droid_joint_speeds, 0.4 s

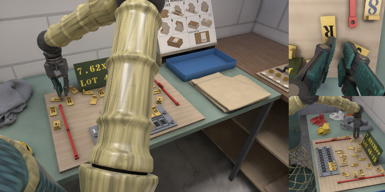R joints 126 -1 55 93 -49 -61 52, 670 209 65, 0 -1 -100, -32 95 -1, 16. Torso joints 498. Base. Camera -9 -295 632, 78 15 -61, 21 -98 2

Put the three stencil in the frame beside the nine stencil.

[0.01, -0.10, -0.02, -0.09, 0.08, 0.01, 0.21, 0.86, 0.001, 0.000, 0.000, 0.000]
